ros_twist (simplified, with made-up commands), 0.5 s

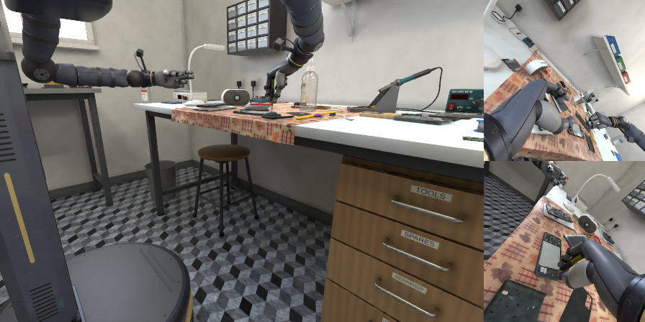R 596 -136 817, 1 19 -98, 16 97 19, 3, tips 15 37 124, 24 57 125, 5 54 125, -10 43 56, -22 42 51. L 470 230 905, 29 -96 0, -96 -29 0, 35, tips 15 -22 124, 24 -72 125, 6 -72 125, -10 -40 66, -22 -39 59. Base. Camera -68 -724 856, 63 72 -29, 75 -66 0

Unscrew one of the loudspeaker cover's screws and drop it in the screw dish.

right_twist: {linear: {x: 0.000, y: 0.000, z: 0.000}, angular: {x: 0.00, y: 0.00, z: 0.00}}
right_gripper: {position: 0.016}
right_thumb: {thumb_x: 0.001, thumb_y: -0.035, thumb_z: 0.008}
right_index: {index_x: 0.002, index_y: 0.022, index_z: 0.003}
right_middle: {middle_x: 0.000, middle_y: 0.025, middle_z: 0.003}
right_ring: {ring_x: 0.000, ring_y: -0.002, ring_z: 0.004}
right_little: {little_x: -0.001, little_y: 0.001, little_z: 0.003}
left_twist: {linear: {x: 0.000, y: 0.000, z: 0.000}, angular: {x: 0.00, y: 0.00, z: 0.00}}
left_gripper: {position: 0.035}
left_thumb: {thumb_x: 0.000, thumb_y: 0.000, thumb_z: 0.000}
left_index: {index_x: 0.000, index_y: 0.000, index_z: 0.000}
left_middle: {middle_x: 0.000, middle_y: 0.000, middle_z: 0.000}
left_ring: {ring_x: 0.000, ring_y: 0.000, ring_z: 0.000}
left_little: {little_x: 0.000, little_y: 0.000, little_z: 0.000}
cmd_vel: {linear: {x: 0.000, y: 0.000}, angular: {z: 0.000}}
